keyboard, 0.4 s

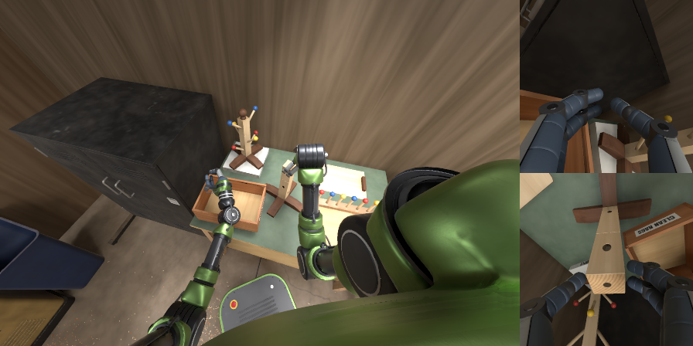R 138 583 471, -25 92 30, -62 9 -78, 52, tips 0 -35 145, 12 34 146, -12 34 146. L -233 663 483, -62 23 75, 41 -72 56, 10, tips 0 14 145, 12 -13 147, -12 -13 147. Camera 882, 0 80 60, 100 0 0

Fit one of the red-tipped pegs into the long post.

R> d5 r21 s3
